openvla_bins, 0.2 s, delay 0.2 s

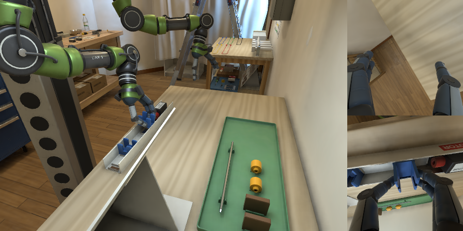R -96 16 768, 43 81 41, 35 -56 75, 31, tips 0 -23 144, 12 25 147, -12 26 147. L 165 -226 1078, 32 85 42, -80 48 -36, 126, tips 0 75 145, 12 -74 147, -12 -74 147. Base. Camera 454, -2 -86 -50

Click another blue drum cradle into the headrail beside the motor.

137 124 122 131 128 126 34 128 128 128 128 128 128 128 128 128 128 128 128 128 128 128 255 128 128 128 128 128 128 128 128 128 128 128 128
